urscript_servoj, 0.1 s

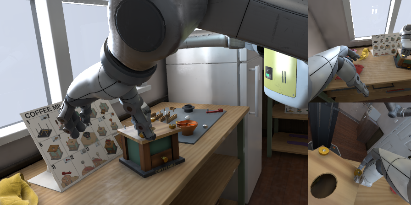R joints 83 46 -97 80 -42 63 86, 565 -66 156, 0 -2 -100, -58 82 -1, 10, tips 16 32 134, 16 68 135, 7 48 68, -11 47 60. L joints 22 80 0 105 110 -67 12, 582 418 342, -9 -50 -86, -94 33 -10, 104, tips 9 10 133, 25 -112 135, 6 -113 135, -11 -113 131. Torso joints 752. Base. Camera 514 845 473, 0 -97 -23, -100 2 -8
servoj([1.4504, 0.7956, -1.6961, 1.3949, -0.7404, 1.0965, 1.4932]) # right
rq_move(231) # right
set_thumb([0.016, 0.032, 0.134]) # right
set_index([0.016, 0.068, 0.135]) # right
set_middle([0.007, 0.048, 0.068]) # right
set_ring([-0.011, 0.047, 0.060]) # right
servoj([0.3892, 1.3910, 0.0040, 1.8319, 1.9262, -1.1698, 0.2143]) # left
rq_move(0) # left
set_thumb([0.009, 0.010, 0.133]) # left
set_index([0.025, -0.112, 0.135]) # left
set_middle([0.006, -0.113, 0.135]) # left
set_ring([-0.011, -0.113, 0.131]) # left
set_torso([0.752])
set_base([0.000, 0.000, 0.0000])

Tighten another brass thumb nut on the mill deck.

servoj([1.4775, 0.9204, -1.7667, 1.5983, -0.7853, 0.6945, 1.9379]) # right
rq_move(255) # right
set_thumb([0.017, 0.046, 0.130]) # right
set_index([0.018, 0.053, 0.131]) # right
servoj([0.3947, 1.3913, 0.0017, 1.8280, 1.9268, -1.1735, 0.2143]) # left
set_torso([0.750])
